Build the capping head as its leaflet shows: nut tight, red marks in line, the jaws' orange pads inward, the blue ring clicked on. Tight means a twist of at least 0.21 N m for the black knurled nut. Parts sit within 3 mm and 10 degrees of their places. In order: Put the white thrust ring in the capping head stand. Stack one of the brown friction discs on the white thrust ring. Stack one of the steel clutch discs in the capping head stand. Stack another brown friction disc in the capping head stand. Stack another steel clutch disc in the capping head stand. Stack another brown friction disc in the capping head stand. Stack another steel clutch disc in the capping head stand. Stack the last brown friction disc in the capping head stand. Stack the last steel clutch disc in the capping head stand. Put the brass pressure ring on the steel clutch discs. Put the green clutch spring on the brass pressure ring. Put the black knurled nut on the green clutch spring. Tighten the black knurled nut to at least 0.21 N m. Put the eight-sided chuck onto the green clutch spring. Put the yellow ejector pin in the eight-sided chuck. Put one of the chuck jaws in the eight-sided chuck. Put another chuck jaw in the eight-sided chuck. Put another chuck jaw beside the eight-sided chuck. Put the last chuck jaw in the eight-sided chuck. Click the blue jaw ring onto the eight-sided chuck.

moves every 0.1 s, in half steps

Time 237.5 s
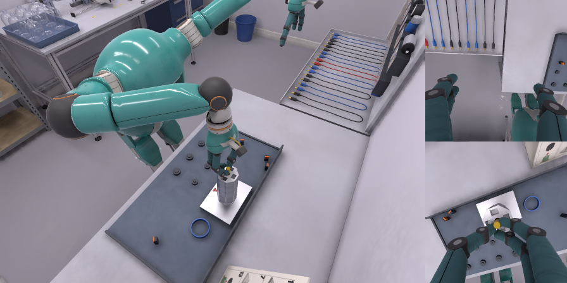C548 R502635347511599492422504437000t500492644i512513646m488503644e421583345 L568606478500600499444500417126t500575645i512426647m488426647e536582536

hold
R498498499
R498494499
R500490500
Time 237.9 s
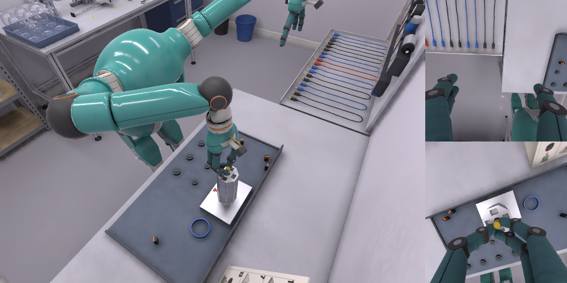C548 R501635347511599492422503437000t500491645i512513646m488503644e421583345 L569606477500600499444500417126t500575645i512426647m488426647e536582536

R502490501
R502494501
R500498500
hold
hold
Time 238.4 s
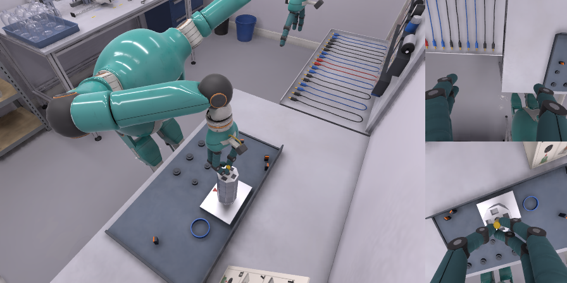C548 R502634347511599492422504437000t500491645i512513646m488503644e421583345 L569606477500600499444500417126t500575645i512426647m488426647e536582536

hold
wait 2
R500502500497500496500
R498506499496500491500
R498508499
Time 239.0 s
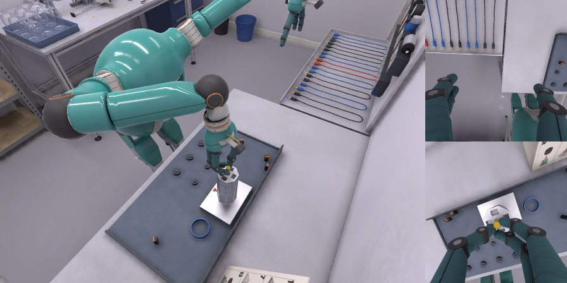C548 R501635347514598490423505437000t500491645i512513646m488503644e419583344 L569606477500600499444500417126t500575645i512426647m488426647e536582536

R500508500499500497500
hold
R500502500
hold
hold
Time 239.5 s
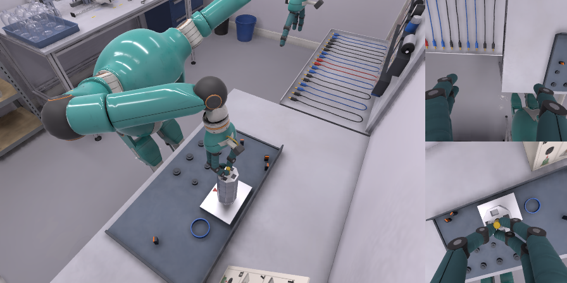C548 R502635347515598490423506437000t500491645i512513646m488503644e418584344 L569606477500600499444500417126t500575645i512426647m488426647e536582536

R500504500t500505499e498494504
R500506500
hold
hold
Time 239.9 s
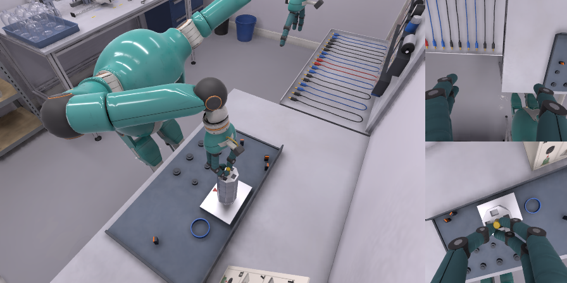C548 R502636347515598490423506437000t500491646i512513646m488503644e418583344 L569606478500600499444500417126t500575645i512426647m488426647e536582536

hold
Rt500505498i500492497m500499500
Rt500502499i500497499
Rt500499500i500501500m500501500
Rt500498500i500502500m500503500
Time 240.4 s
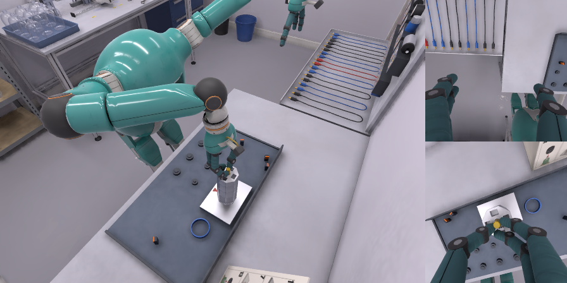C548 R502636347515598490423506437002t500490646i512514647m488503644e418583344 L569606477500600499444500417126t500575645i512426647m488426647e536582535

Rt500497500i500503500m500504500
Rt500496500i500504500m500505500
Rt500494500i500504500m500508501
Ri500501500m500508502
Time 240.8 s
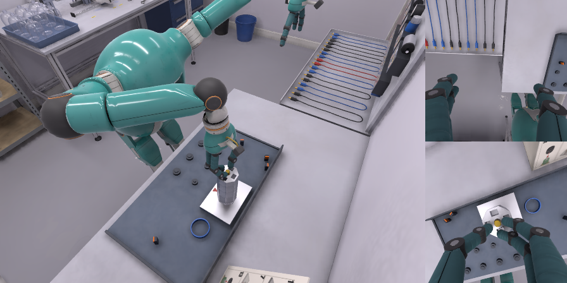C548 R502636347515598490423506437012t500485646i512518647m488510645e418583344 L569606477500600499444500417126t500575645i512426647m488426647e536582535

Ri500498500m500507502
Rt500499500
hold
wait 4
R500492500
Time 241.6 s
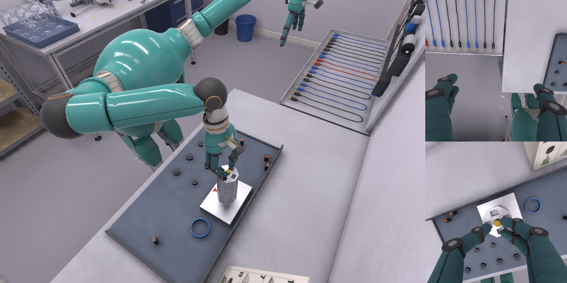C548 R502636347515598490423506437015t500483646i512516647m488515646e418583344 L569606477500600499444500417126t500575645i512426647m488426647e536582535

R500482500
R500478500
R500480500
R500486500
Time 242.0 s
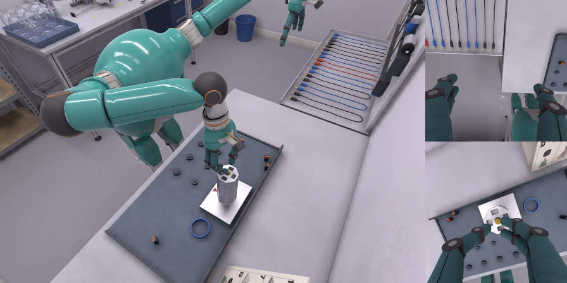C548 R501632347515598490423506437015t500483646i512516647m488515646e418582345 L569606477500600499444500417126t500575645i512426647m488426647e536582536

hold
hold
hold
R510502507t500497499i500503500m500504500
